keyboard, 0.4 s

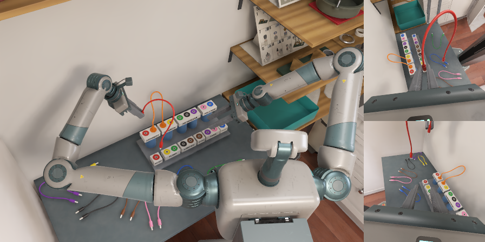R 171 1195 950, -75 65 -4, -5 -1 100, 40. L -136 1108 918, 49 85 19, 35 0 -93, 13. Base. Camera 1559, 3 78 62, 100 -3 0

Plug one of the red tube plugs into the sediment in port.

R> d3 f1 L> d74 r5 w40 i5 q5 l9 x13
